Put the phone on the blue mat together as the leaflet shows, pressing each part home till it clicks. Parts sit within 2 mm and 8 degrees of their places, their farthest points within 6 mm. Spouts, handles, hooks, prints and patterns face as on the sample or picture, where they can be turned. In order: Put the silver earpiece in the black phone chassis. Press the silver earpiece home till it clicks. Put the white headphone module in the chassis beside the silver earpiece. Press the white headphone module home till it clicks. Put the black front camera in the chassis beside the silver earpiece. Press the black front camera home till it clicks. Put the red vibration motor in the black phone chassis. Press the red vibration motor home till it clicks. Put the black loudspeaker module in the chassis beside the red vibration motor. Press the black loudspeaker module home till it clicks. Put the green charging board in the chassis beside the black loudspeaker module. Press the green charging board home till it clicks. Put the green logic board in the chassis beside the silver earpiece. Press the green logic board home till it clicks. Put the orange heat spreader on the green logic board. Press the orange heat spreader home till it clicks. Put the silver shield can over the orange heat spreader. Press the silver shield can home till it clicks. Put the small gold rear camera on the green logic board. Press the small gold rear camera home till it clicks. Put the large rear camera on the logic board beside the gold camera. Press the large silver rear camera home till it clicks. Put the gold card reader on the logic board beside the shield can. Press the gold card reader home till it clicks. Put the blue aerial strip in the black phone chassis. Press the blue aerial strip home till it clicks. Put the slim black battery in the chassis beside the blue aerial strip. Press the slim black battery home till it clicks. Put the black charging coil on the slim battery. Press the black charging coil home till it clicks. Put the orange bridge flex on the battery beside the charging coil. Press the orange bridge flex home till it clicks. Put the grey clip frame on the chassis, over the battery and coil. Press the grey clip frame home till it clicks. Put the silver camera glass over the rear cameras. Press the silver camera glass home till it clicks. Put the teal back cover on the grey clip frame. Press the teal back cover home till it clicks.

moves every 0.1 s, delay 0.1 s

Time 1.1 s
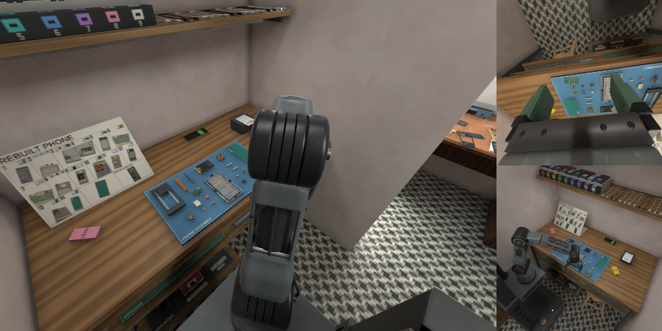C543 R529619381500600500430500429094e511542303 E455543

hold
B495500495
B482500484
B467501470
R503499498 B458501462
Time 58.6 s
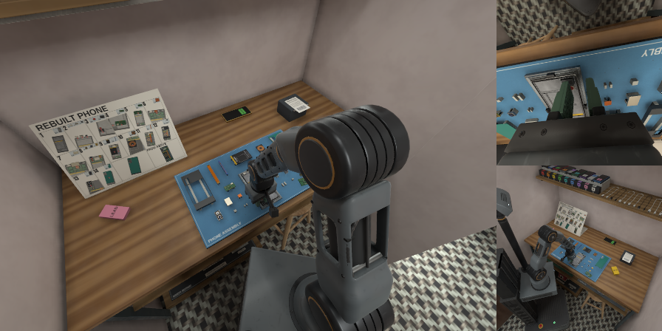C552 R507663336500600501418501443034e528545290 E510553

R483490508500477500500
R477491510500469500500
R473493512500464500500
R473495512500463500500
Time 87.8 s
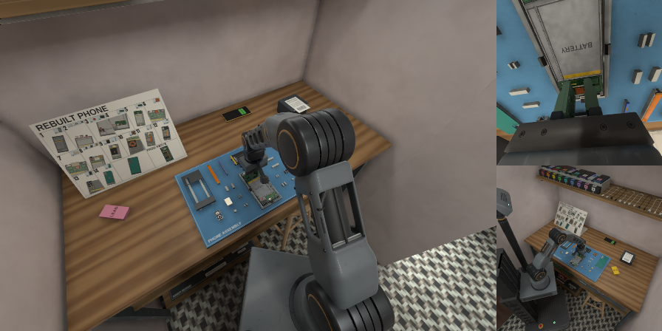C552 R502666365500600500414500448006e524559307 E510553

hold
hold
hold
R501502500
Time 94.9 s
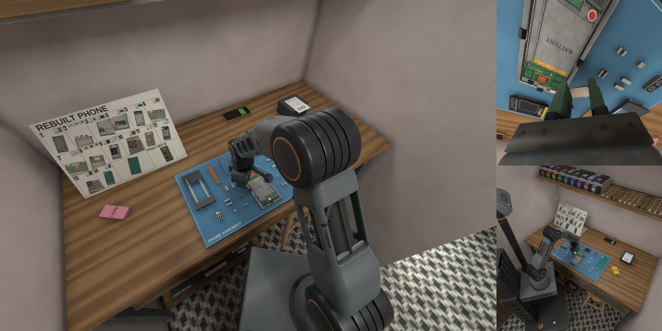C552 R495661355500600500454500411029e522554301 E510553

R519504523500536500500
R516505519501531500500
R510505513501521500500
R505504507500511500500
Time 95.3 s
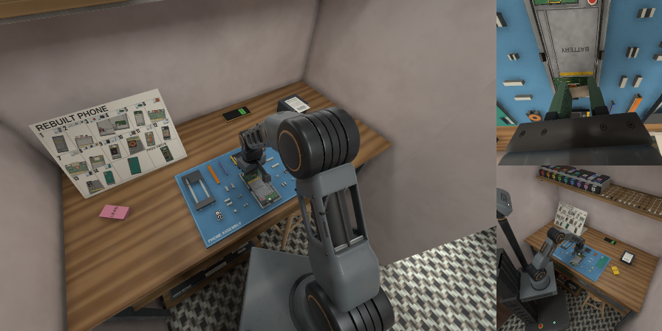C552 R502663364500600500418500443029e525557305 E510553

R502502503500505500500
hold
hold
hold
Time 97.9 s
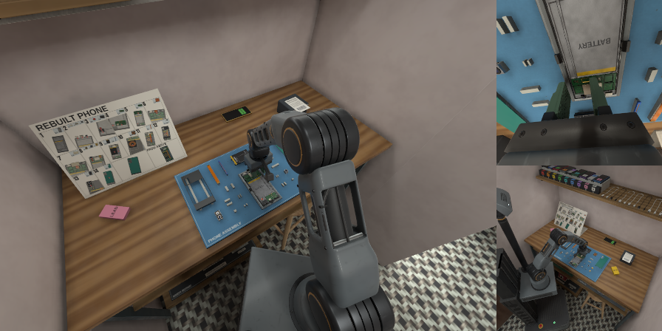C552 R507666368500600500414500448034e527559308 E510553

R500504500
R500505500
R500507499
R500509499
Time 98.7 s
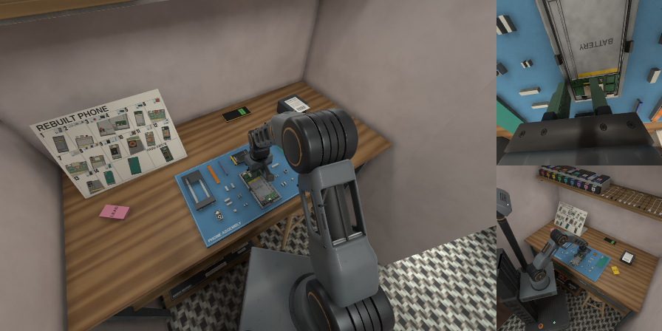C552 R507667369499600501414499448034e526560310 E510553

hold
R500512499
R500504499
R500500500
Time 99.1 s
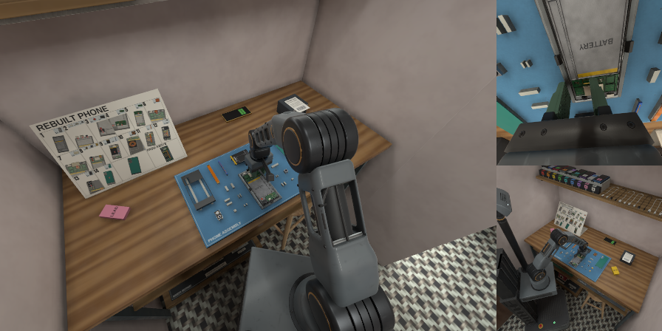C552 R507667368499600500414499448034e527560309 E510553

R500500500
R500500500
hold
hold
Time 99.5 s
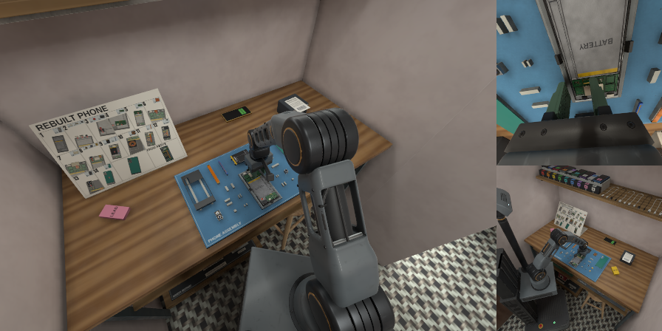C552 R507667368500600500414500448034e527560309 E510553

R500495500500500500489
R501490500500499500500
R506487500500494500500
R512488499500487500500
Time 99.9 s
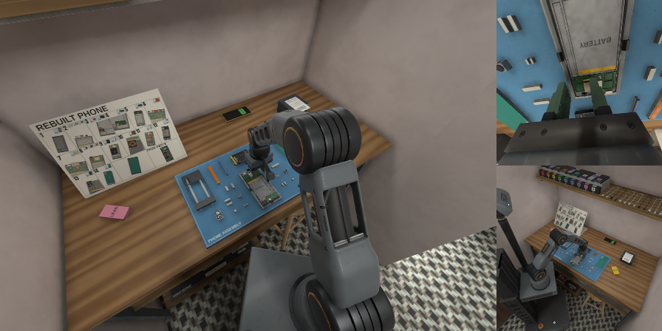C552 R508663368500600500416500445028e528558307 E510553

R522489499500477500500
R531490499500469500500
R535492498500465500500
R535494498500463500500
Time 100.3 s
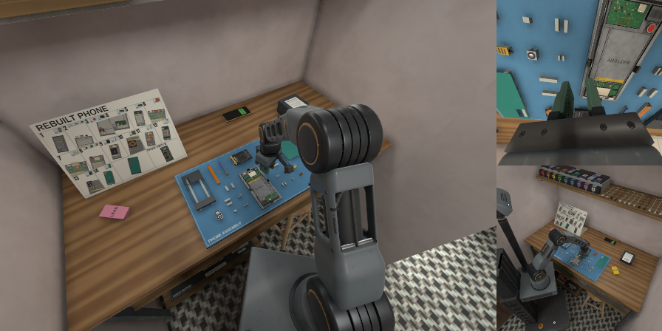C552 R520659367500600500446500416023e534554304 E510553

R535496498500463499500
R535499499500463499500
R535502499499463500500
R535504498499463500500
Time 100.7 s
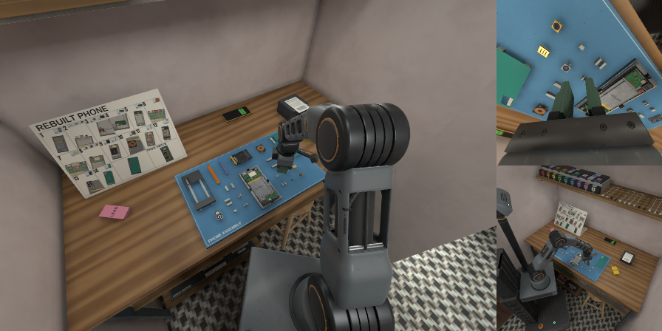C552 R535658367500600500498500400023e540552303 E510553

R535506498500463500500
R533508499501465500500
R525510499500473500500
R515510499500483500500
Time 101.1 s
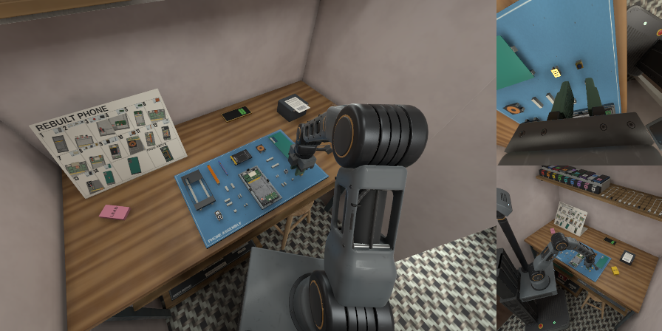C552 R549662366499600500546500411023e546554305 E510553

R507506500500492499500
hold
R500500500500500500500
hold
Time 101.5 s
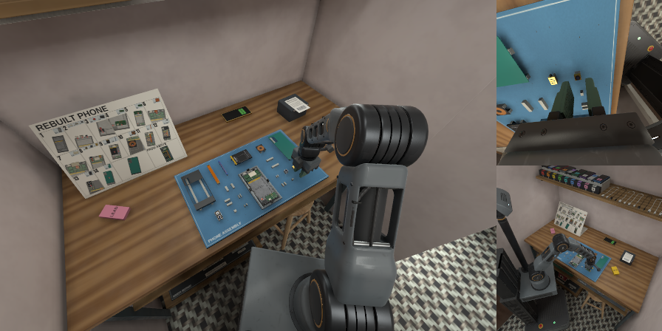C552 R551663366500600500552500415023e547554306 E510553

hold
R500504500
R499509500
R499510500
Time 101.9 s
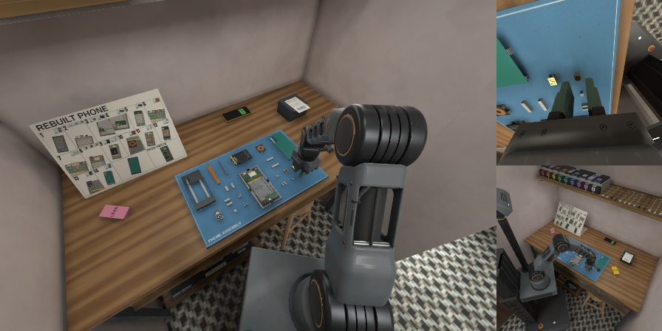C552 R551665366500600500552500415023e547555306 E510553

R500509500
R500507500
R500505500
hold
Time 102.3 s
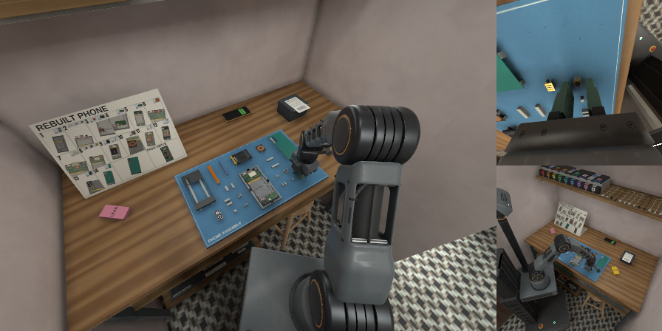C552 R550668366500600500552500415023e547557308 E510553

hold
hold
R500500500500500500485
hold
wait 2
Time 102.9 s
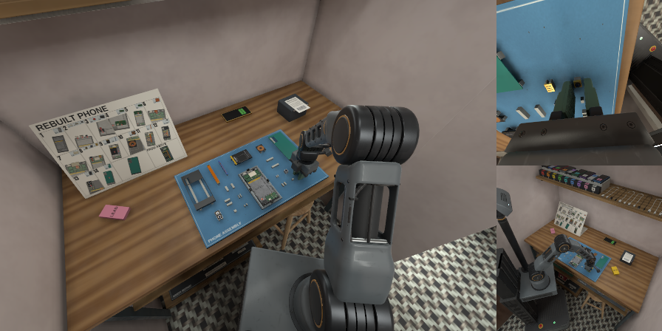C552 R550668366500600500552500415011e547557308 E510553

hold
hold
R500497500500500500497
R501492500
R497489499
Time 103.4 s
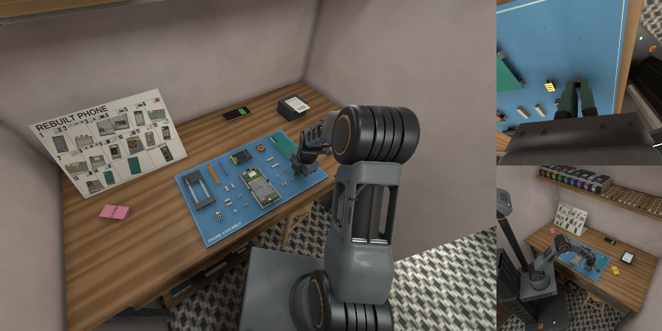C552 R550666366500600500552500415010e547556307 E510553

R489489498
R478490497
R466492496
R458493495
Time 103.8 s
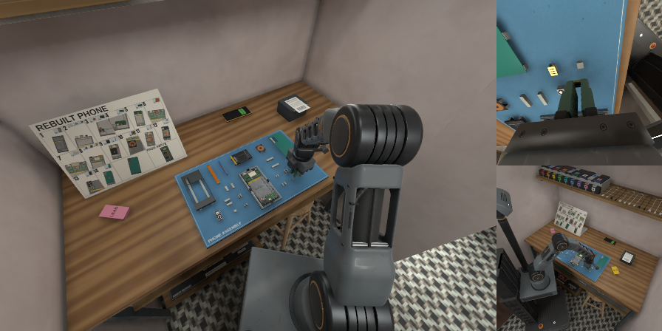C552 R541662365500600500552500415010e543553304 E510553

R455495494
R455496494
R456498494
R456500494
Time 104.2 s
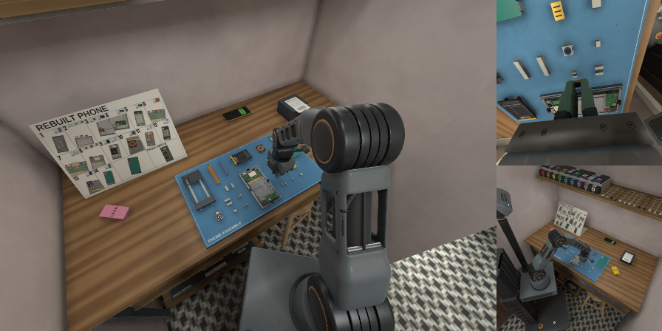C552 R520661362500600500552500415010e534552302 E510553

R456502494
R456503495
R456504495
R463506495
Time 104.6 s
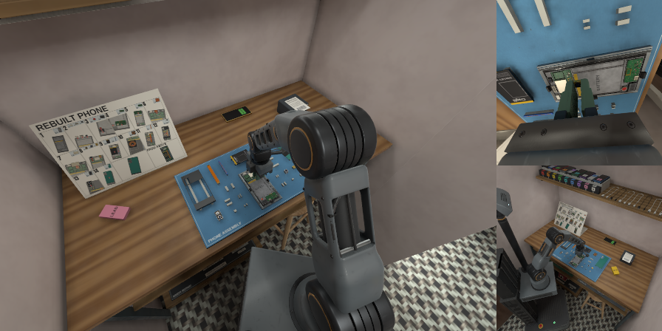C552 R501662359500600500552500415010e525554302 E510553

R475506497
R487505498
R495502499
hold
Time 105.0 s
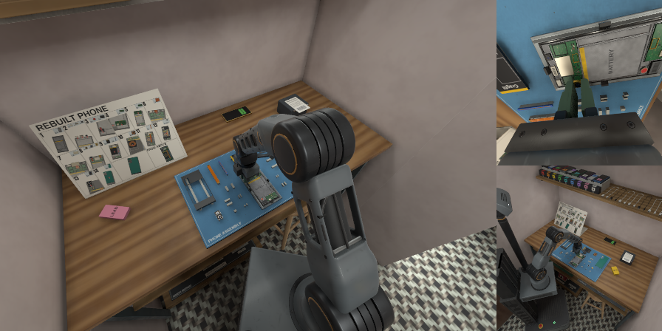C552 R495664358500600500552500415010e522556303 E510553

R500500500
hold
R500502500501501500500
R501505500
R500506500
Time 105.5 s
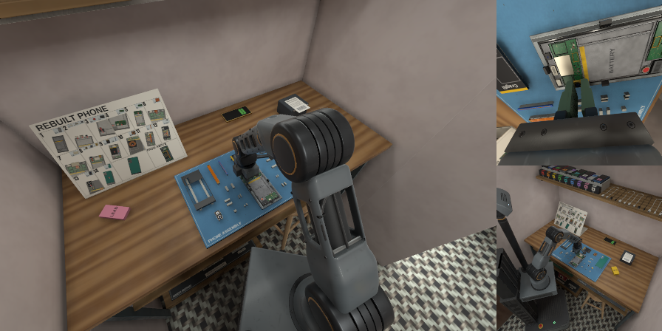C552 R495665358500600501551501414010e521556303 E510553

R500506500
R500504500
R501503500
hold
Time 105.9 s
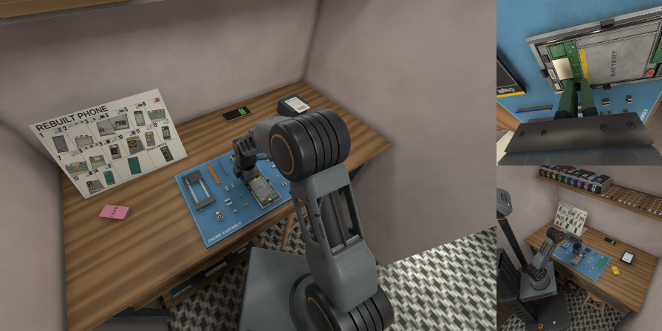C552 R496667358500600501551501414010e521557304 E510553

R500501500
hold
hold
R500501500500500500505
R500500500
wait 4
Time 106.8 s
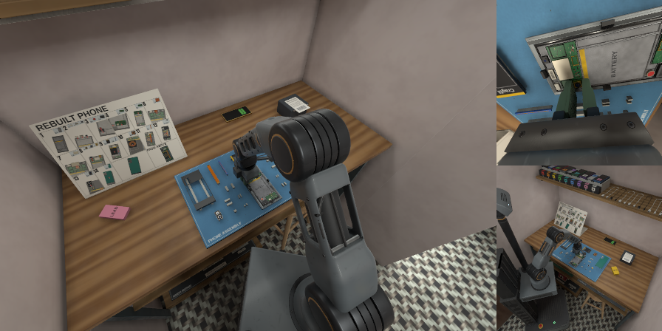C552 R496667358500600501551501414015e521557304 E510553

R500498500
R500494500
R501493499
R502496497
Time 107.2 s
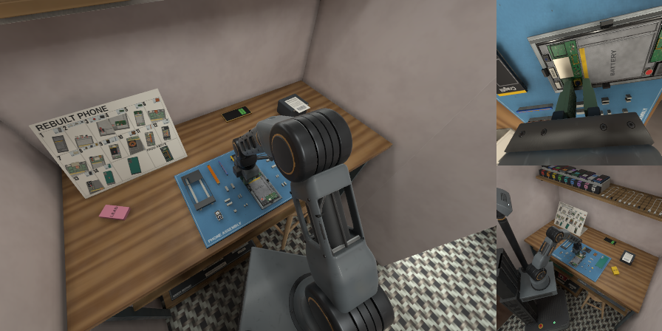C552 R496665358500600501551501414015e521556303 E510553

R504499495
R504501494
R504502494
R502502497
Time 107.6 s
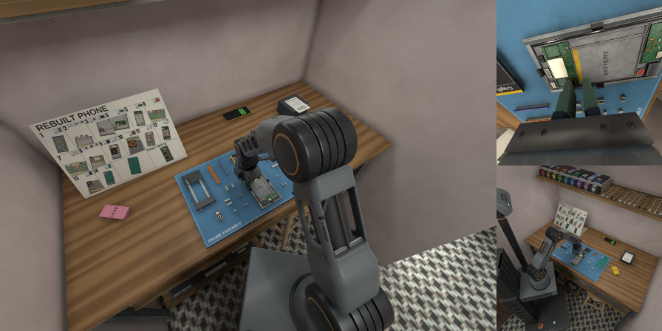C552 R497665356500600501551501414015e522555302 E510553

R501503499
R500505500
R500506500
R500507500
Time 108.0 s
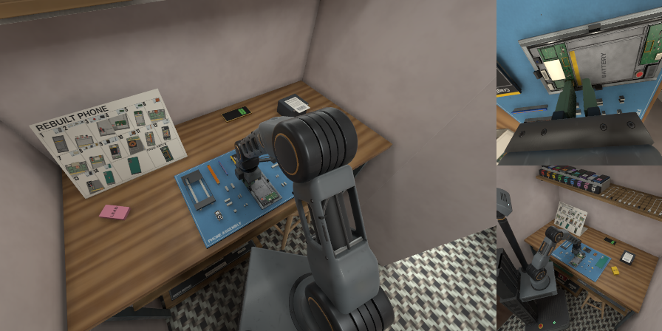C552 R497666356500600502551501414015e522555303 E510553

R500509499
R500511499
R500513499
R501515499
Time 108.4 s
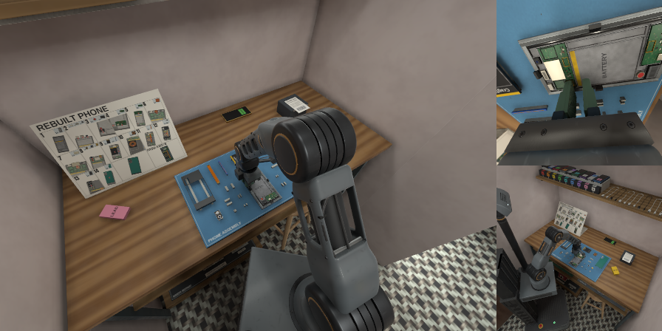C552 R497667357500600503551503414015e522556303 E510553

R501516499
hold
R501512499
R500504499
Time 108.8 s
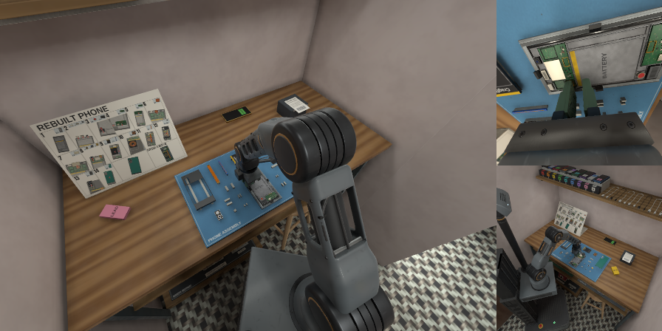C552 R497667357500600503551503414015e522555303 E510553

R500500500
R500500500
hold
hold
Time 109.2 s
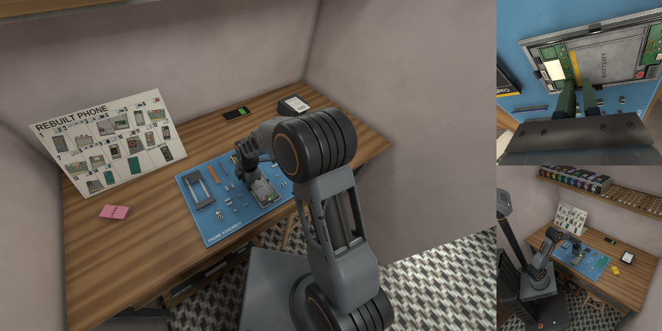C552 R497666356500600501551501414015e522555302 E510553

R500495500499500500511
R501490500
R505488502500506501500
R511488505500513501500
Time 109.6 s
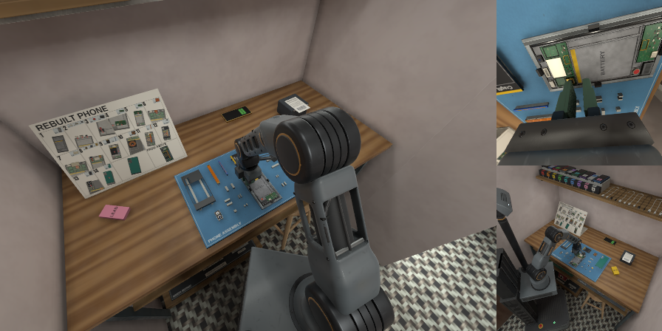C552 R499662357499600501546501411020e523554301 E510553

R520489509500523500500
R528491512500532500500
R531493514500536500500
R532494514500536500500
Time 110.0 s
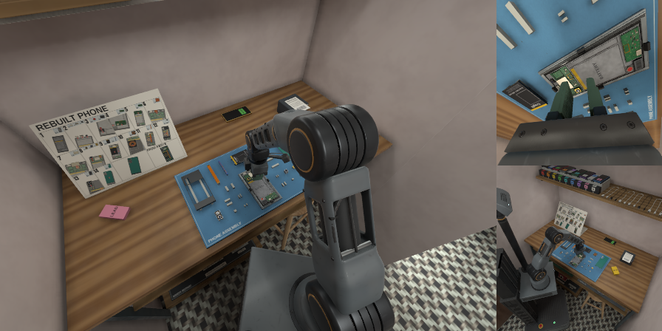C552 R510658362499600501500501400026e529552301 E510553

R532497514500536500500
R532499514500536500500
R531502514500536500500
R531504513500537499500
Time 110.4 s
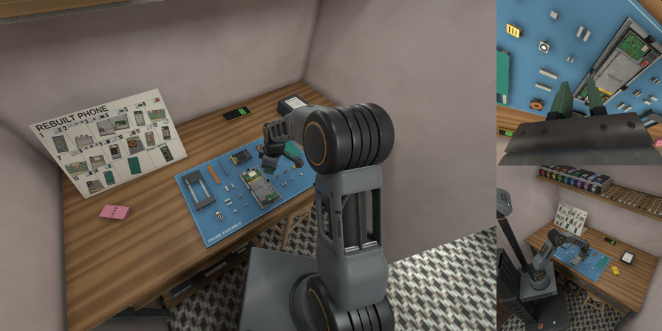C552 R524658368499600501448500415026e535553304 E510553

R531507513500536499500
R530509513500534500500
R523510510500527500500
R514509506500517500500
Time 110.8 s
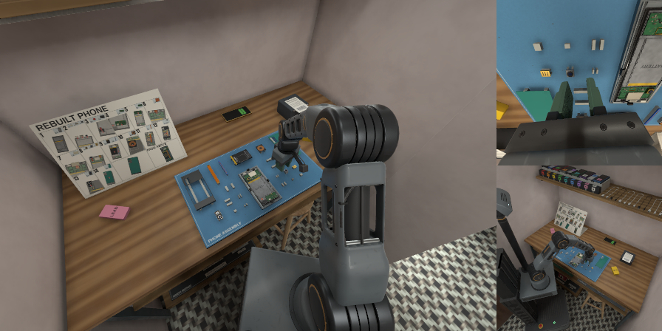C552 R535662373500600501416500445026e540557308 E510553

R506506503500507500500
R502502501500502500500
hold
hold
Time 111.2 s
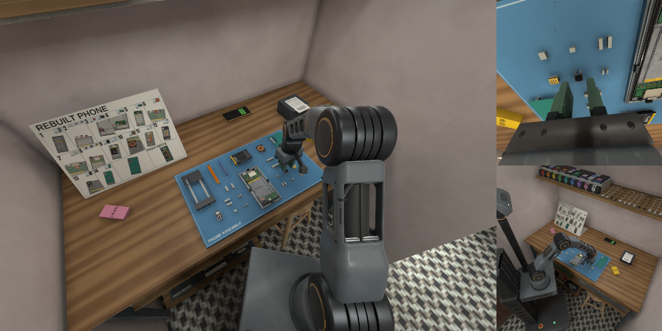C552 R536663373500600500414500449026e541558309 E510553

R500505500
R500509500
R500510500
R500509500
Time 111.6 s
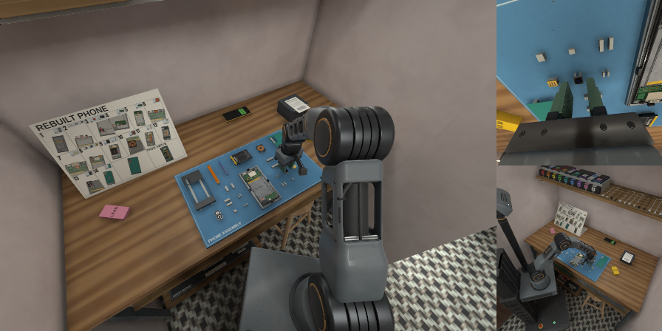C552 R536666373500600500414500449026e541559311 E510553

R500507500
R500504500
R500502500
hold
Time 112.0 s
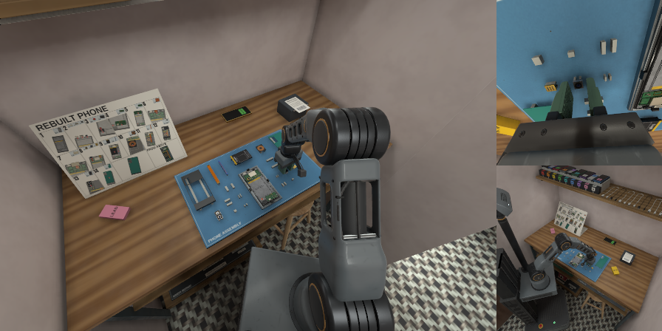C552 R536668373500600501414500449026e540560312 E510553

hold
hold
R500500500500499500484
hold
R500500500500500500500
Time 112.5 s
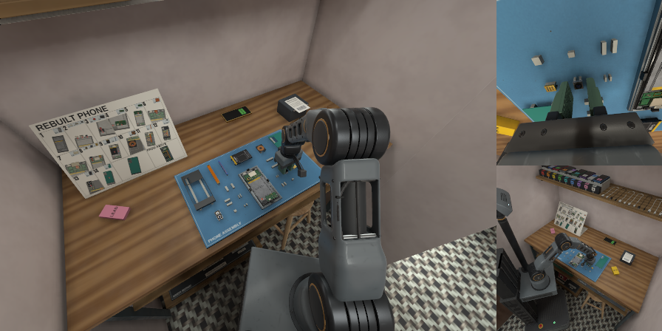C552 R536668373500600501415500448021e540560312 E510553

hold
hold
hold
R500497500
R500492500500500500496
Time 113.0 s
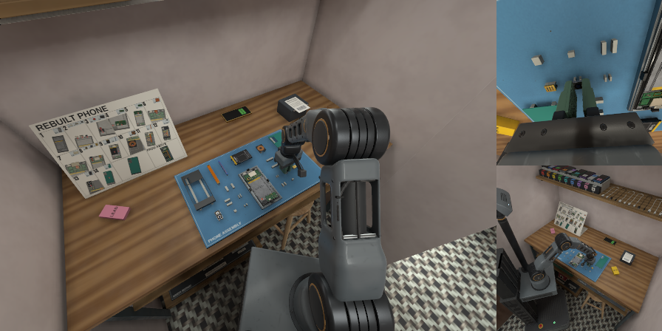C552 R536668373500600501414500448013e540560311 E510553

R496488499
R488487497
R474488495
R459490493
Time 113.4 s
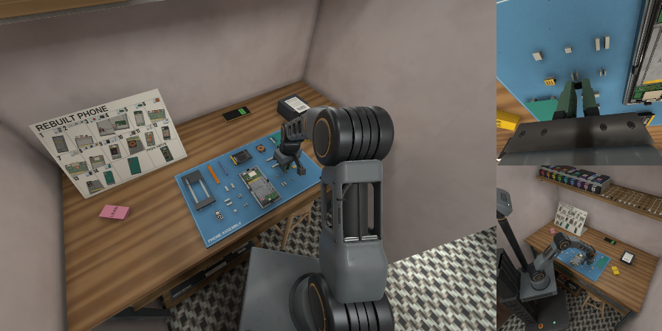C552 R530663372500600501414500448013e538557309 E510553

R451493491
R449497490
R449500491
R448503491
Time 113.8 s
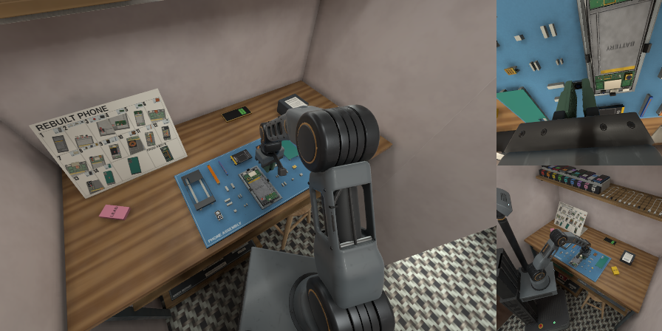C552 R509661368500600501414501448013e528557306 E510553

R457506492
R470508494
R485507497
R494504499
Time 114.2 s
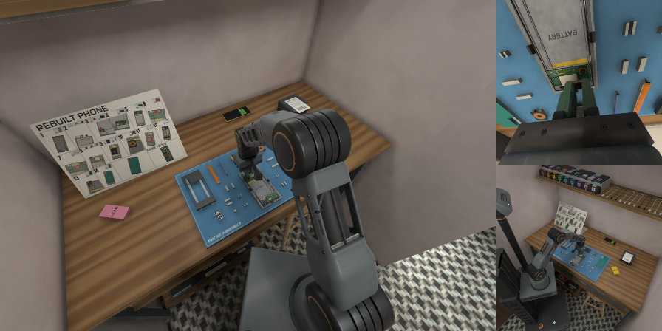C552 R495664365500600500414500448013e521559306 E510553

hold
hold
R501502501
R501505501
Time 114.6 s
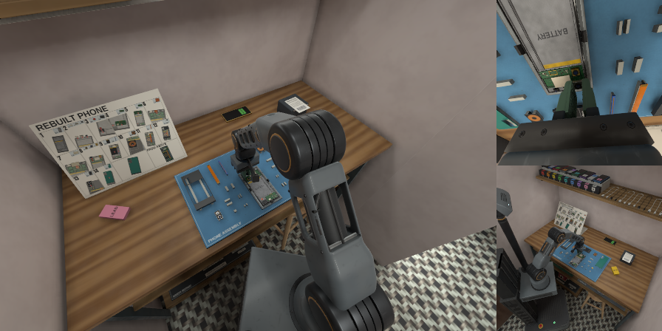C552 R495665365500600500414500448013e521560307 E510553

R500506501
R500505500
R500504500
hold
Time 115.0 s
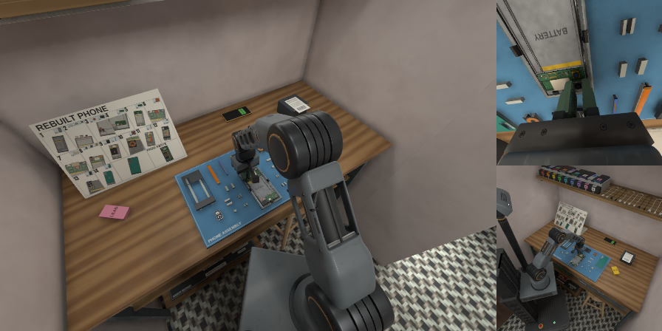C552 R495667366500600500414500448013e521561308 E510553

R500501500
hold
hold
R500500500500500500510
R500500500500500500505
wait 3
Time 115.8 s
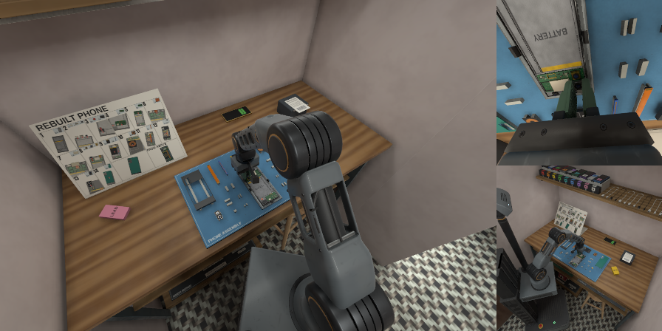C552 R495667366500600500414500448013e520561308 E510553

hold
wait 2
R500498500
R500495500
R499494499
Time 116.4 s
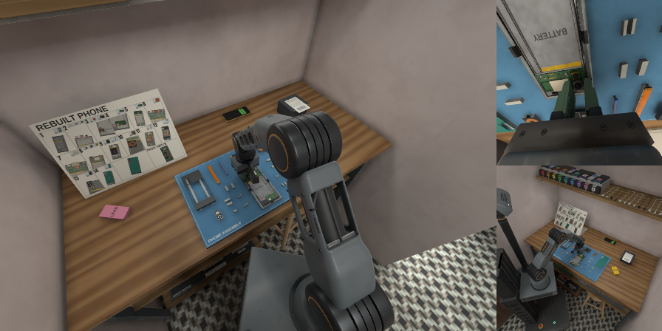C552 R495666365500600500414500448018e521560307 E510553

R497496498
R494499496
R493501495
R494502496
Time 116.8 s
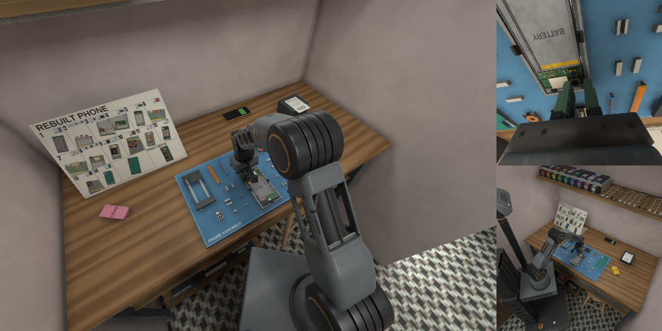C552 R493665364500600501414500448018e520560306 E510553

R497503499
R500504500
R500504500
R500505499
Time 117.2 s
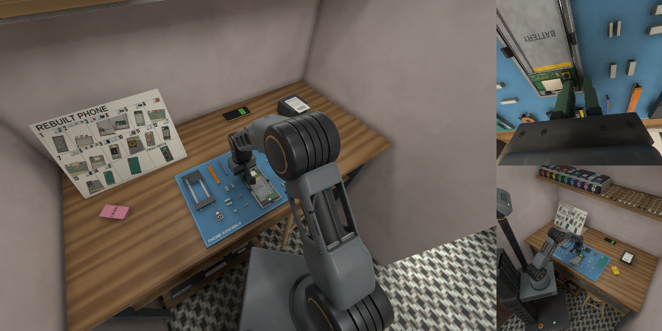C552 R492666364500600501414500448018e519560306 E510553

R501507499
R501509499
R501510499
R501513499
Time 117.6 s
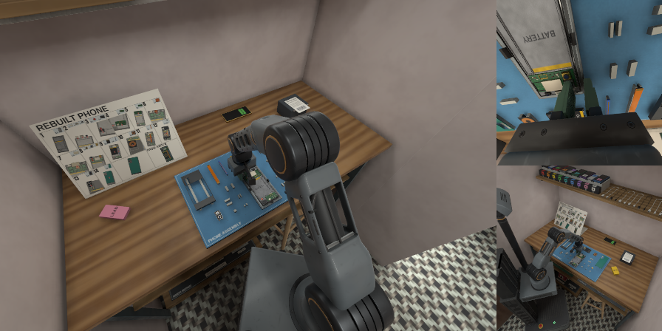C552 R491666364500600501414501448018e519561307 E510553

R501515498
R501516498
hold
R501512499
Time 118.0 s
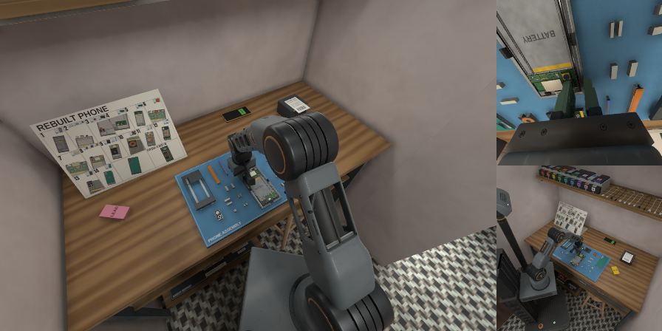C552 R491667365501600502414502448018e519561307 E510553

R500504499
R500500499
hold
R500500500
